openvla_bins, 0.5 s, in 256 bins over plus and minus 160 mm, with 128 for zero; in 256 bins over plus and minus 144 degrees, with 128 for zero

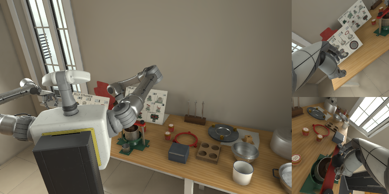R -116 140 1488, 6 90 42, 83 19 -52, 46, tips 13 19 134, 26 82 136, 6 81 136, -11 46 60. L -689 67 1493, 6 90 43, -55 39 -74, 42, tips 14 -22 134, 25 -80 135, 7 -80 135, -11 -43 71. Base. Camera 995, -6 -90 -43

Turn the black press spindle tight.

129 128 128 131 176 151 76 127 126 128 128 128 127 128 128 127 128 128 128 128 128 128 128 128 128 103 128 128 128 128 128 128 128 128 128 128 128 128 128 128 128
